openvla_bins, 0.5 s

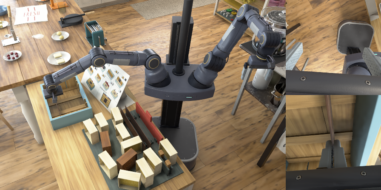R -573 27 1721, -16 46 87, -90 28 -32, 2. L 568 -90 1339, -2 72 70, -100 -4 1, 110. Base. Camera 1314, 2 -72 -70

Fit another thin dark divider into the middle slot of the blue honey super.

128 128 128 128 128 128 48 128 128 128 128 128 128 255 128 128 128
